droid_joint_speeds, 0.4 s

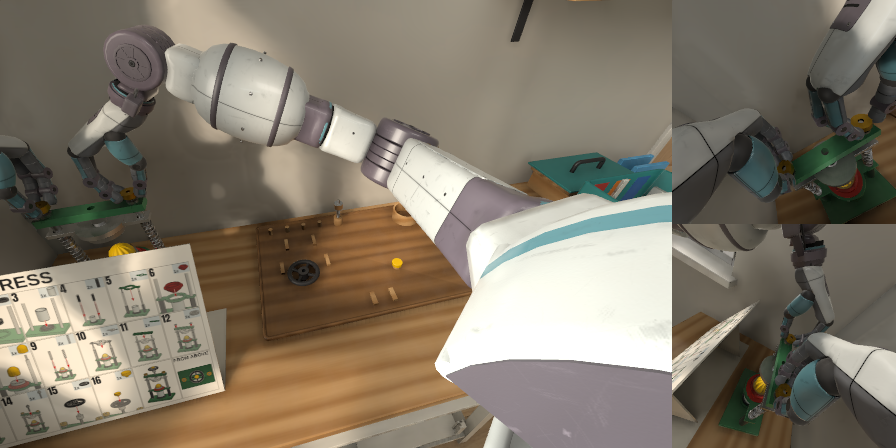R joints 93 46 -51 96 78 -76 -5, 797 -196 299, -1 -1 -100, 69 72 -1, 19, tips 21 39 153, 34 76 154, 9 80 154. L joints 96 14 -51 78 51 -81 14, 885 -73 300, 0 1 -100, -82 57 0, 18, tips 22 -37 153, 34 -76 154, 8 -76 154. Torso joints 454. Base. Head -52 42. Camera 181 -66 638, 46 -59 -66, -79 -62 0

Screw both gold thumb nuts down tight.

[0.06, -0.05, -0.16, 0.36, -1.03, -0.46, 1.94, 0.97, 0.001, 0.004, -0.003, 0.001, -0.003, -0.002, -0.002, -0.006, -0.004, 0.25, -0.07, -0.14, -0.68, 1.23, -0.01, -1.95, 0.97, -0.001, 0.003, 0.001, 0.000, 0.000, 0.000, 0.000, 0.000, 0.000, -0.001, 0.000, 0.000, 0.000, 0.00, 0.00]
